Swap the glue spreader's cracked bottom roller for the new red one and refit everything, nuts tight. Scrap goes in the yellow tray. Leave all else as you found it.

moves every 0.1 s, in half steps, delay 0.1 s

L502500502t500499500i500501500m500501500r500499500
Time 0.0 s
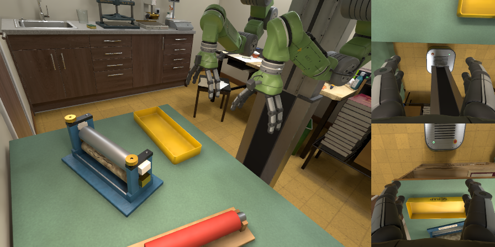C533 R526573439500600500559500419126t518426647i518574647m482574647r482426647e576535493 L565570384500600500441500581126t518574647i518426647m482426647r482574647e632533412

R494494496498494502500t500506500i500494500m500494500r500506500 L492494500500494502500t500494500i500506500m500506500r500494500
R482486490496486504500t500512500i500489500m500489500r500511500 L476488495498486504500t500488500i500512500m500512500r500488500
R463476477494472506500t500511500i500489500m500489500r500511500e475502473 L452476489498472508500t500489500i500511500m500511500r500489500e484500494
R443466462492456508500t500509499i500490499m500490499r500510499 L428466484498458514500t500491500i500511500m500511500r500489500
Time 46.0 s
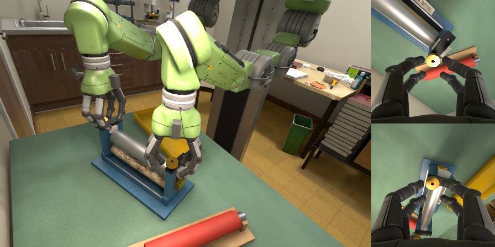C533 R454573365506600497542500591034t519475647i518525646m482524646r482476646e486533432 L501574326500600493600500490034t518525646i518475646m482476646r482524646e551533385

R490498496500614500500m500501500 L490498510500608502500m500499500r500501500
R488498498500614500500 L492498514500608502500
R488498500500612500500r500499500 L494498516500608500500
R488498504500612500500 L496498518498610500500
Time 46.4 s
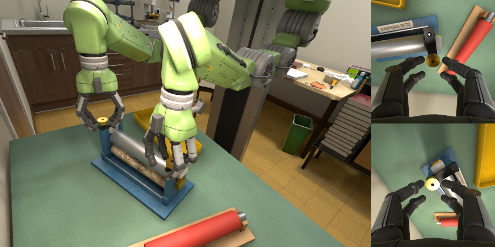C533 R451573362502600493595500530034t519475647i518525646m482525647r482476646e486536431 L498574328494600496563501422034t518525646i518475646m482475646r482525647e552532386

R486496506500614500500e498500498 L498496518500610500500e504456504
R488496510500612502500e498502496 L504498518500608500500e504454504
R490498514500612502500e500500494 L506496518500608500500e502472500
R492498516500612500500e500498500 L510500518500608500500e498492498
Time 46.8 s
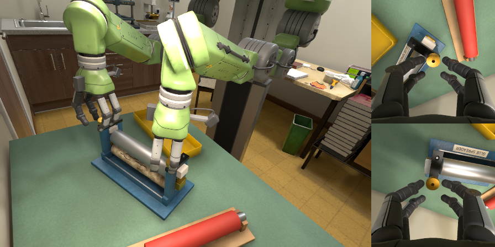C533 R448573363496600494587500450034t519475647i518525646m482525647r482475646e485537431 L497574331493600501487500401034t518525646i518475646m482475646r482525647e553525387

R494498516498612500500e498496498 L510498516500608500500e498496498
R495498520500614500500e498496500 L514498514500608500500e498498496
R499498520500614500500e496494498 L514496512500608500500e498494496
R503496520500612500500e498496500 L516498508500608500500e498494496
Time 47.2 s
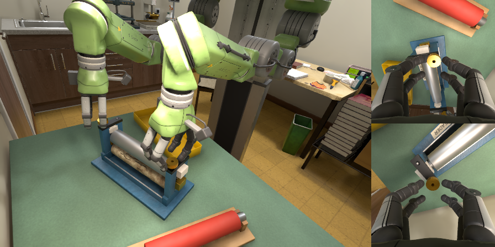C533 R446573365493600498532500405034t519475647i518525646m482525647r482475646e486538431 L498574334495600505427500432034t518525646i518475646m482475646r482525647e553524387

R507498520500610500500 L518498506500608500500e498494496
R510498518500608500500e498498498 L518498504500606500500e498498496
R512498518500604500500e500494498 L518498500500602500500e498496496
R514496516500606500500 L516498498500602500500
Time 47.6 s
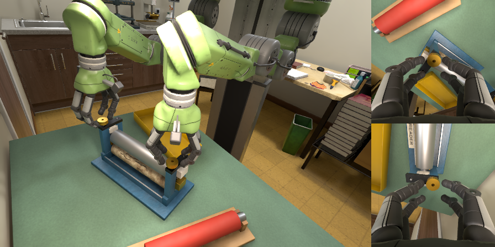C533 R447574369494600504444500417034t519475647i518525646m482525647r482475646e485538430 L502574335501600507401500514034t518525646i518475646m482475646r482525647e553523387

R516498514500606500500 L514500496500602500500e498496496
R512498512500574500500 L510498498500572500500
R508496508498532502500 L506498500500532500500
hold
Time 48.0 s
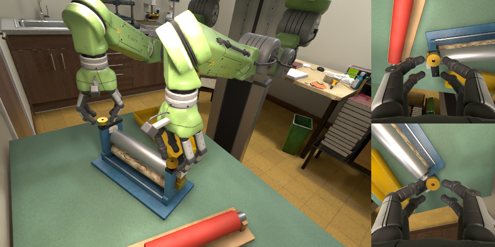C533 R449573370498600507404500472034t519475647i518525646m482525647r482475646e486535431 L504573333505600505431500572034t518525646i518475646m482475646r482525647e553522387

R504496504500500500500
hold
hold
R502496506500498500500t500501500i500499500m500498500r500501500 L502498504500498500500t500499500i500501500m500501500r500498500
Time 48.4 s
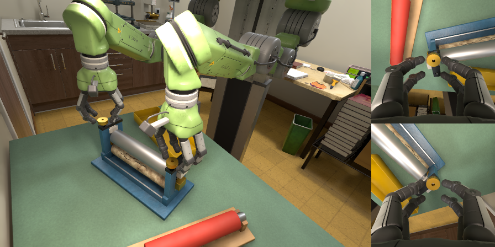C533 R449573371498600507403500476034t519475647i518525646m482525647r482475646e486535431 L504574333505600505433500574034t518525646i518475646m482475646r482525647e553522387

R502496506500494500500t500505500i500494500m500495500r500507500 L502498504500496500500t500493500i500506500m500504500r500495500
R502496506500488500500i500491500r500506500 L502498504500490502500t500490500i500509500
R500498504500478500500t500505500i500496500m500495500 L500498506500478502500t500496500i500504500m500504500r500495500
R496498500500444500500t500505500i500501500m500495500r500505500 L498498508500452500500t500501500i500499500m500504500r500495500
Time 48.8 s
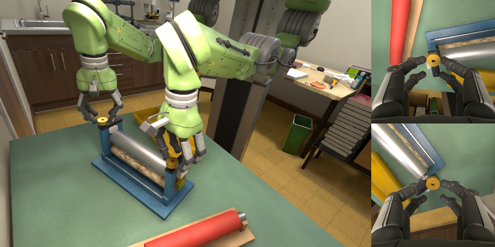C533 R449573371498600507404500471026t519479647i518521646m482521647r482479646e486535431 L504574333505600505430500572026t518520647i518479646m482478646r482521647e553523387

R492498498500410500500t500507498i500490497m500491497r500509497 L494500508500426498500m500504500
R492498496500392500500t499520490i500468485m500472486r500528486 L492498508500412500500m500504500r500497500
R492498494500388500500t499531482i500454471m500460473r500540473 L490498508500410500500t500484494i500521492m500518492r500481492
R494496492500388500500t499529484i500457474m500470481r500529481 L490498506500410500500t500470486i500539479m500535480r500464479
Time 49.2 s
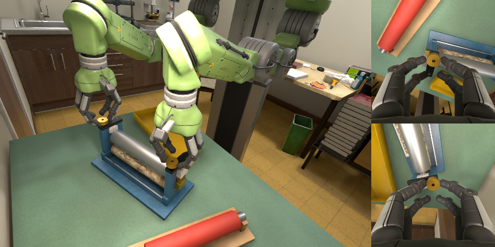C533 R447573369495600505435500424022t519482646i518520646m482508643r482492642e486535431 L502574334502600507405500532028t518522647i518478647m482482646r482516647e553526387

R496496490500388500500t500526486i500461477m500477486r500523486 L490498504500410500500t500463479i500546469m500541471r500459469
R498496490498388502500t500525487i500463479m500479487r500521488 L492496500500410500500t500467482i500543473m500529480r500471479
R502496490498388502500t500524488i500464480m500480488r500520489 L492496498500410500500t501469484i500540477m500526484r500474483
R506496490500388500500i500465481m500480489 L492496496498410500500t501471485i500537479m500524486r500476485
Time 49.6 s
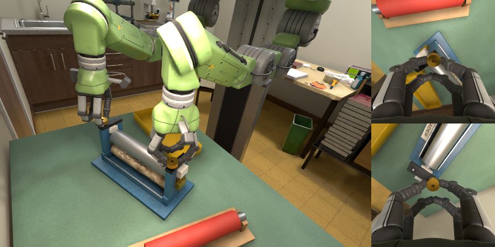C533 R446573366493600499512500401020t519482646i518518646m482505641r482495641e486534432 L500574334497600507406500467020t518519646i518483645m482495641r482504641e552531386

R508496490500388500500t500523489m500481489r500519489 L494496494498408500500t501472487i500536481m500522488r500478487
R512496492500388500500i500466482 L496496492500408500500t500474488i500534483m500520489r500479488
R514496494500390502500 L496496492500410500500t500475488i500533483m500519489r500480488
R516496496500388500500t499522490i500467483m500482490r500518490 L500498490500410500500t500476489i500532484m500518490r500481489
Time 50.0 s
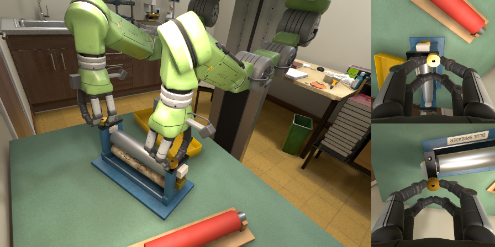C533 R448573363496600494581500441020t519482646i518518646m482505641r482495641e486533432 L497574333494600504446500416021t518519646i518482646m482494642r482504642e551535385

R518496498500388500500r500517490 L502496490500410500500t500477490i500531485m500517491r500483490
R518496502500388500500 L504498490500410500500i500530486m500516492r500483491
R520496507500388500500t499521490r500517491 L506498490500410500500t500478491r500484491
R520496509500388500500m500483491 L508496490500408500500i500529486m500515492
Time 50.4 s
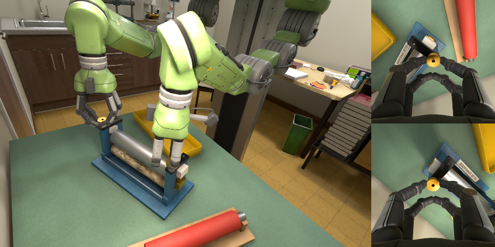C533 R450573363500600493600500508020t519482646i518519646m482505641r482495641e487530433 L497574330493600500501500400021t518519646i518482646m482494642r482505642e551537385

R518494510500388500500 L510496492500410500500t501479491i500528487r500485492
R516494514500388500500 L512494494500410500500m500514493r500486492
R514494516500388500500 L514494494500410500500t500481492i500527488m500513494r500487493
R512494518500388500500t500521490i500468484r500516491e498478500 L516494496500410500500t500481492i500526488m500512494
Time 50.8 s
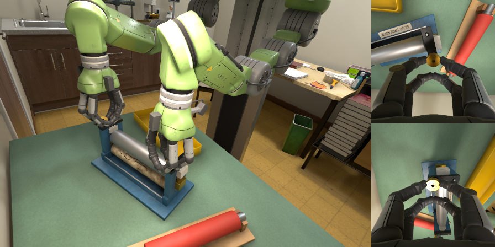C533 R453573364505600496553500585020t518482646i518518646m482506641r482495641e487525434 L498573327495600495569500427021t519519646i518482646m482494642r482505642e551537384

R508494518500396500500e498492496 L516494498500416500500i500525489r500488494e498498496
R506496514500434500500e496500494 L512494500500446500500t500482493m500511494e496494498
R504496508500474500500e496500494 Le498492498
Rt500518492i500472487m500487493r500513493
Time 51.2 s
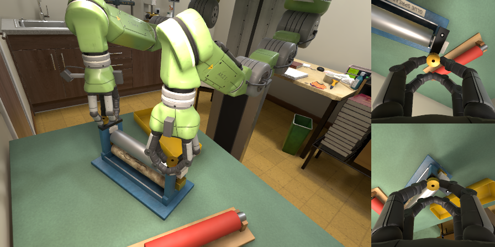C533 R454572367506600500487500599020t518482646i518518646m482506641r482495641e487523434 L500573326498600493597500475021t518519646i518481646m482494642r482505642e550537384

Rt500515494i500476490m500491496r500509496 Li500524490m500511495r500489494
Rt500518493i500473488m500488494r500512494 L504498504m500510495
Rt500517493i500475489m500489495r500510495 L504498504500500500500t500483493r500489495
R504490504t500510496i499484494m500498499r500501499 L504488504r500490495
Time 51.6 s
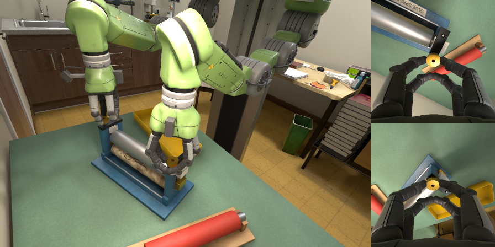C533 R454572367506600501485500599021t518482646i518518646m482506642r482495642e487523434 L500573326498600493597500476022t518519647i518481646m482494642r482505642e550537384

R504474504t500509497i499486495m500499500r500499500 L504472504
R500464506500498500500i499486495 L506464508500496500500
R496466510500494500500t500510496m500498499r500502499e492480494 L512468514500490500500e498490498
R486474516500488500500 L517482522500482500500
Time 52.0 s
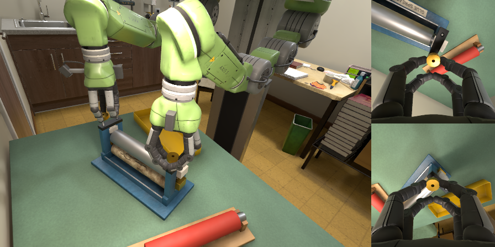C533 R454568367507600501485500599022t519481646i518518646m482507642r482493642e487520434 L500569326498600493597500477022t518519647i518481646m482494642r482505642e550535384

R473486523500480500500 L527500533502472500500
R463498531500476500500i499485495r500503499 L537516545502462500500
R461508535500474502500 L549522557502452500500
R465516537500474502500t500511496i499484494m500497499r500504499 L554522565502446500500
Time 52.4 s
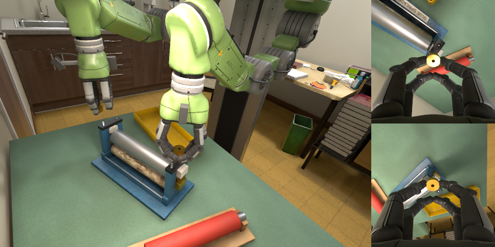C533 R449565371507600502472500596022t519481646i518518646m482506642r482493642e485517436 L505569332499600493600501497022t518519647i518481646m482494642r482505642e554538388

R469530539500472502500i499484494 L564528576502434498500
R471548539500472500500i499484494e486552516 L570534582502426498500
R469568545500470500500i499484494 L566536580502428498500
R467582551500466500500 L558536570502436498500
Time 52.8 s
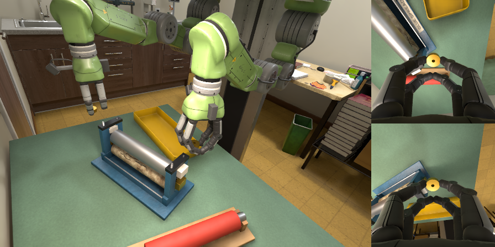C533 R442572379506600503453500588022t519481646i518519646m482507642r482494642e482523440 L518575347502600494591501542022t518519647i518481646m482494642r482505642e566542403

R465590555500464502500 L547548557500446498500
R463592555500462502500t500512496i499483494m500496498r500504498 L535562543500456498500e533540537
R465586553500464500500t500510497i499485495m500498499r500502499e494530516 L523574527500470498500e523542525
R469578547500468500500t500511496i499483494m500496498r500503498e492508514 L512582512500480500500e514542514
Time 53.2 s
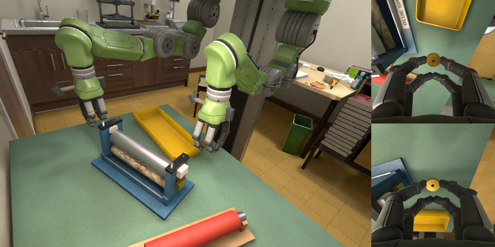C533 R434591390504600504432500573022t519481646i518519646m482507642r482494642e480536447 L528585359505600495567501574022t518519647i518481646m482494642r482505642e576550414

R477560535500476500500t500514495i499480492m500493497r500506497e494498512 L504586506502488500500e508546508
R485546526500484500500t500516493i499477490m500491495r500509495 L502586502500492500500
R494532514500492502500t500518492i499475488m500488493r500512494 L502566500500496500500
R500526506t500512496i499483494m500497499r500503499 L502542502
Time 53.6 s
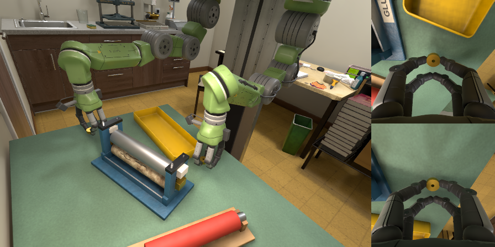C533 R428605397504600506419500559021t519481646i518518646m482506642r482494642e478537451 L530603361506600496559500581022t518519647i518481646m482494642r482505642e578560417

R504514502t500509497i499486495m500500501r500501500 L504520502
Ri499486495m500499500
Ri499486495
Ri499486495m500499499r500501499
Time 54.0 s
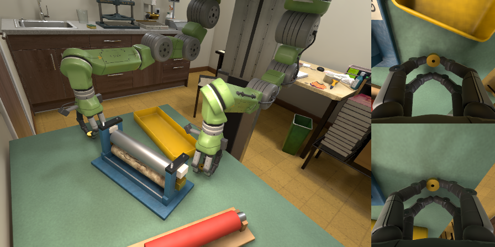C533 R428609398504600506419499558022t519481646i518518646m482507643r482493642e478540451 L530609361506600496558500581022t518519647i518481646m482494642r482505642e579564417

Ri499487495
Ri499487495
R500498500i499486495 L500500500
R500498498i499486495m500498499 L500500498
Ri498486495
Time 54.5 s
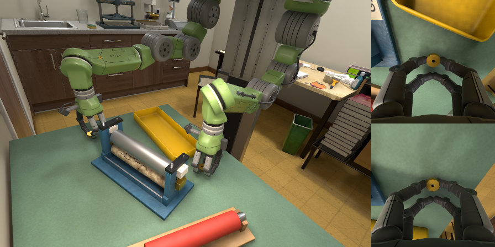C533 R428609398503600506419499558022t519481646i518518646m482507642r482493642e478540451 L530609360506600496558500581022t518519647i518482646m482494642r482505642e579564417

Rt500510496i498485494
Ri498485494
Ri498485494r500502499
Rt500505499i499493498m500499500r500501500 Lt500491497i500512496m500505498r500495498
